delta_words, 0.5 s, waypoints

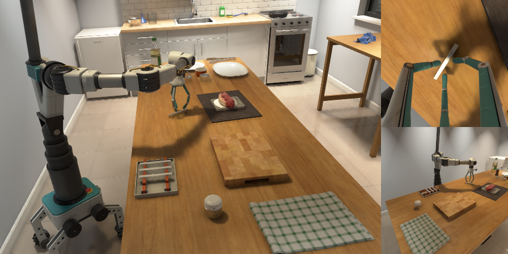R -103 735 1628, -3 100 3, 60 4 -80, 41, tips 0 -18 200, 27 16 200, -27 16 199. Base. Camera 783, -2 47 88, 100 4 0

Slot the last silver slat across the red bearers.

R left 2 down 32 away 2 close 1t500500499i500500500m501501500 B500500500
